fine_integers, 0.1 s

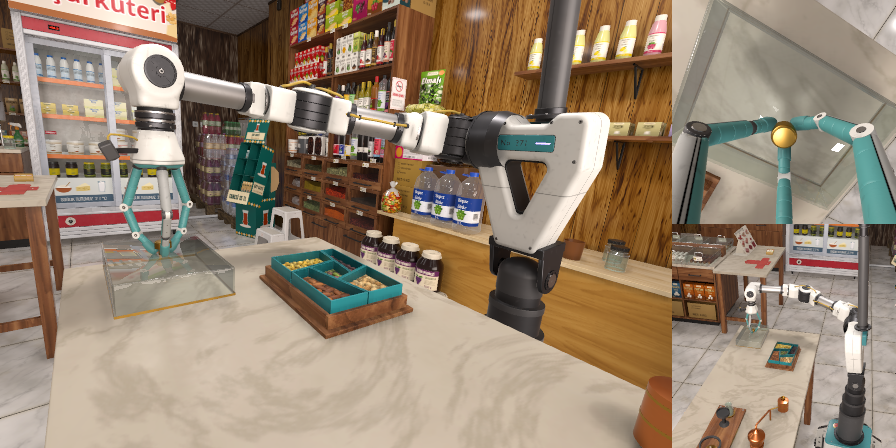R 747 -246 77, 0 0 -100, 6 -100 0, 17, tips 0 -15 198, 12 7 199, -13 8 199. Base. Camera 801 405 277, -52 -82 -23, -85 53 6
74686,-24601,7667,31399,968,-14,1683,0,-1516,19843,1233,692,19875,-1293,789,19913,0,0,0

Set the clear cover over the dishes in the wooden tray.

71260,-22724,12182,31401,974,4,210,0,-122,19363,-569,-351,19132,624,-439,19101,11,11,2
